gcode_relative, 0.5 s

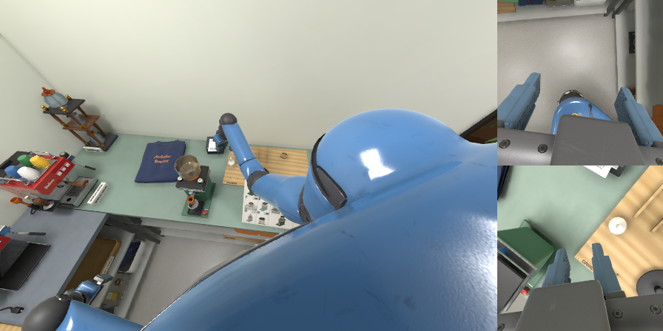R 664 -299 1044, 28 15 -95, 7 -99 -13, 30. L 376 386 1038, 29 18 -94, 50 -87 -1, 94. Base. Head -38 55. Camera 87 -45 1746, 45 -35 -82, -62 -79 0

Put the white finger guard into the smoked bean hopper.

T1 G91 G1 X9.3 Y-57.2 Z-95.3 A-5.3 B-10.9 C12.1 S29.9
